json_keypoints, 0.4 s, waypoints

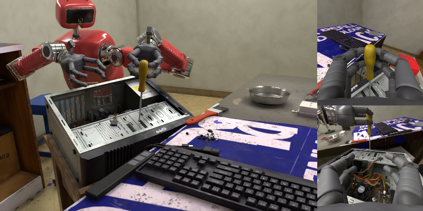R 585 411 866, 22 92 -31, 95 -27 -13, 70, tips 18 -43 146, 18 43 147, -18 43 147, -18 -43 147. L 655 651 921, 91 33 -26, 37 -92 12, 20, tips 18 17 146, 18 -18 145, -18 -16 146, -18 17 146. Camera 1417 1042 1104, -86 -39 -33, -40 91 -2
{"right": {"points": [558.5, 300.1, 903.8, 541.6, 423.1, 872.1, 627.6, 399.0, 860.5], "thumb": [18.4, -43.4, 146.4], "index": [18.4, 42.8, 146.7], "middle": [-18.4, 42.8, 146.7], "ring": [-18.4, -42.8, 146.7]}, "left": {"points": [545.7, 611.4, 952.1, 661.9, 632.7, 923.2, 647.4, 669.1, 918.5], "thumb": [18.5, 17.5, 145.6], "index": [18.4, -18.1, 145.3], "middle": [-18.4, -16.4, 145.5], "ring": [-18.4, 17.1, 145.5]}}

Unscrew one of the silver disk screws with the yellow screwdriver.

{"right": {"points": [558.5, 299.7, 904.0, 541.0, 422.7, 872.2, 627.5, 398.6, 860.4], "thumb": [18.4, -44.0, 146.9], "index": [18.4, 42.9, 147.0], "middle": [-18.4, 42.9, 147.0], "ring": [-18.4, -42.9, 147.0]}, "left": {"points": [536.3, 660.0, 943.7, 653.8, 639.9, 924.8, 654.5, 663.9, 919.8], "thumb": [18.6, -8.8, 132.0], "index": [20.4, 18.9, 124.3], "middle": [-16.4, 21.5, 122.6], "ring": [-16.4, -19.9, 123.6]}}
